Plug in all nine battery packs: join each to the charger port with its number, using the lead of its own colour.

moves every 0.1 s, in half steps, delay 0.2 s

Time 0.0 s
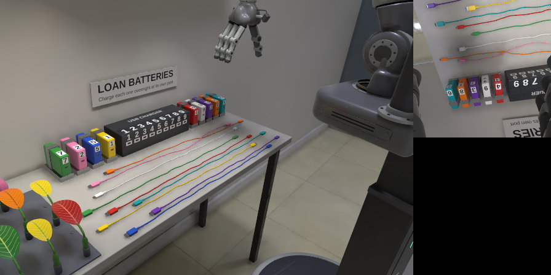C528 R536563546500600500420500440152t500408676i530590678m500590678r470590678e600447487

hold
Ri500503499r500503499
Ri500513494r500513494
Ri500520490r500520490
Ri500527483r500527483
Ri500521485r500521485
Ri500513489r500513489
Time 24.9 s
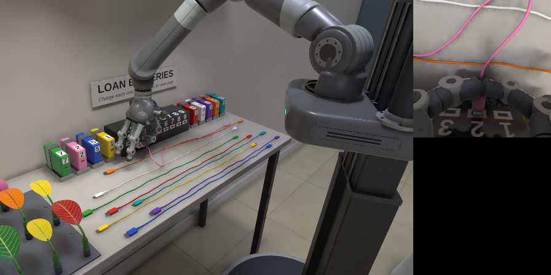C528 R454641498503600492441496420000t500489659i530595676m500506662r470595676e521503512

Rt500518487i500505498m500472478r500505498
Rt500516489i500506497m500475482r500506497
R490498510500498502500t500514491i500507496m500478485r500507496
R486498513500494502500t500511492i500507496m500482487r500507496
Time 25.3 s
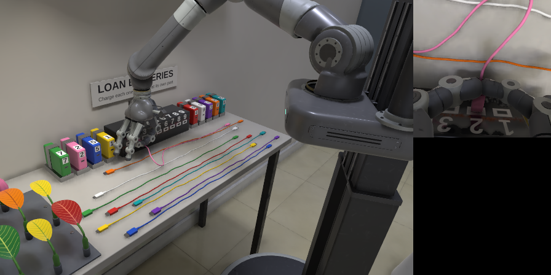C528 R453641499503600492441496420000t500489659i530599674m500506662r470599674e521503512

R485496515502494502500t500509494i500507496m500485490r500507496
R483498515502496502500t500507495i500507496m500489493r500507496
Rt500505497i500508495m500491495r500508495
Ri500508495r500508495
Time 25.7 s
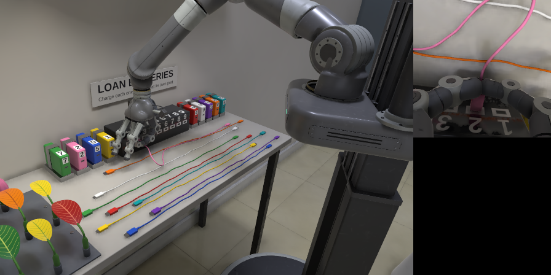C528 R453641499503600492444495417000t500488660i530607670m500507662r470607670e521504512

R488498512500502500500
R494498508500506500500t500506496i500504497r500504497
R498500506502506502500i500503498r500503498
R502500502502504502500
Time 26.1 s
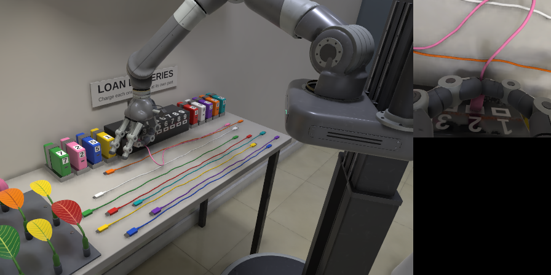C528 R453641499503600492442495418000t500488660i530615665m500507662r470615665e521503512

R504500500500504500500
hold
hold
R500500502t500504496i500501499m500494495r500501499
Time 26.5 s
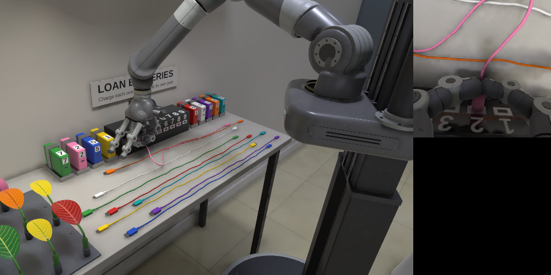C528 R453641499502600493440495420000t500488660i530618663m500507662r470618663e521502512

R498500502t500498498i500504497m500502497r500504497
R496500502t500491499i500506495m500511498r500506495
R498496502t500488500i500506495m500514499r500506495
R504482496t500489500m500512500e510488504
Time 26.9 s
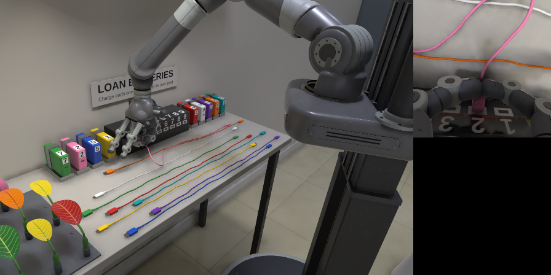C528 R453641500502600493440495420001t500486658i530621660m500510660r470621660e521502512

R512466490t500494499
R517454479504504496500t500498499
R517448469506510492500
R511462464507516486500
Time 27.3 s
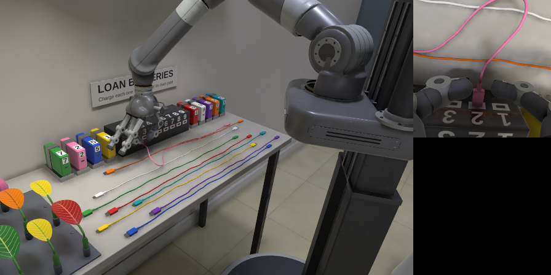C528 R455635497503600494439497421022t500476658i530624657m500521660r470624657e523496510

R505484464507520482500
R501504468507520480500
R499514472507518482500
R499524480506514488500
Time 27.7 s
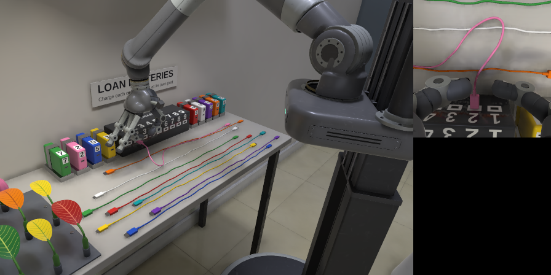C528 R457630490514599498429509430022t500476658i530624657m500522660r470624657e517493501

R500528488502508492500
R500518496
R500506500
hold
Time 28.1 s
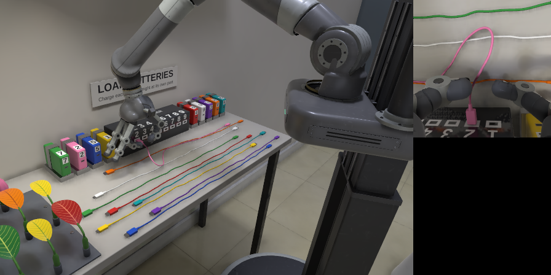C528 R457635487521598499425516435022t500476658i530624657m500522660r470624657e511497497

hold
R500514502
R500530502
R500540502
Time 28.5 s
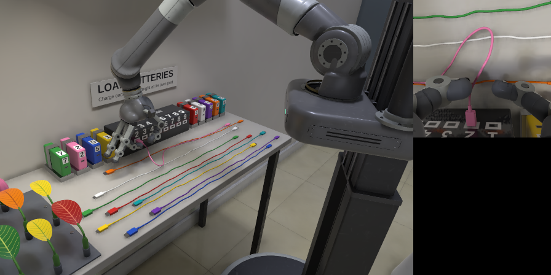C528 R457636487521598499425515435022t500476658i530624657m500522660r470624657e511498498

R500542502
R500536500e492526504
R502528500e496520506
R502514500e498508502
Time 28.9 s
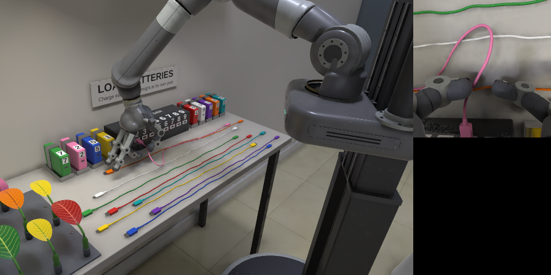C528 R457645487521598499425515435022t500476658i530624657m500522660r470624657e509505498

R504504496e500500500
R512498488
R519498479
R523500475
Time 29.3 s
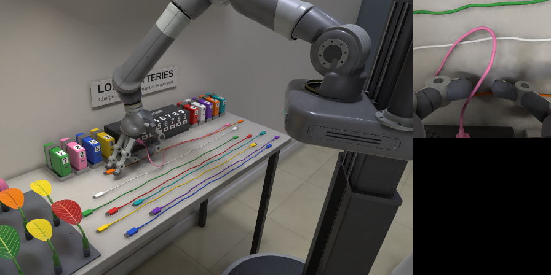C528 R458647486521598499425515435022t500476658i530624657m500522660r470624657e508505498

R527500475
R525500477r500499501
R521500479r500500499
R512498488500500500500
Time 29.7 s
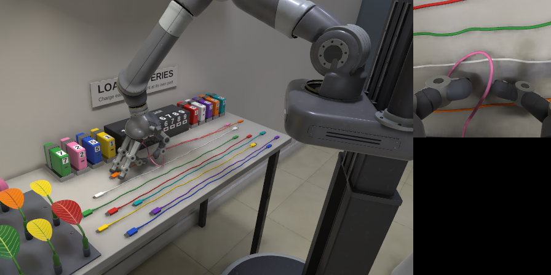C528 R464647481521598499425515435022t500476658i530624657m500522660r470625657e509501496

R504492496r500498502
R502478500r500497503
R500462500500498500500r500505495
R494452496500488502500r500504496
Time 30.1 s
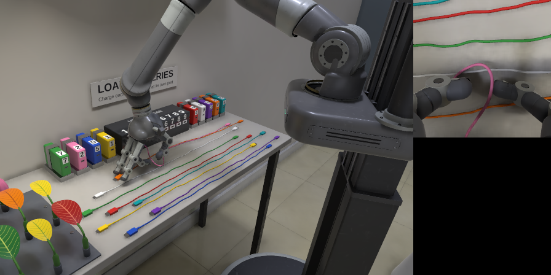C528 R465644479520598499425515435022t500476658i530624657m500522660r470620661e510498496

R488454490500474504500r500504496
R481472487498462504500e508488502
R479490487498456506500e502504506
R477500487498454506500
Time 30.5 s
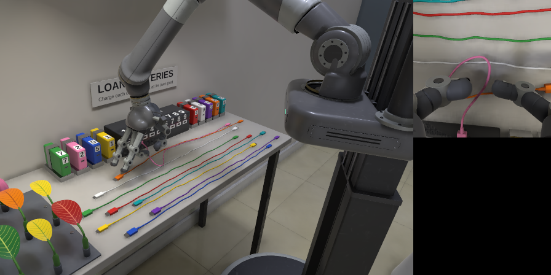C528 R463635477517598502438513423022t500476658i530624657m500522660r470624657e513493495

R477502483496452506500
R477500483494452506500
R477500485494452506500
R477500487494452506500
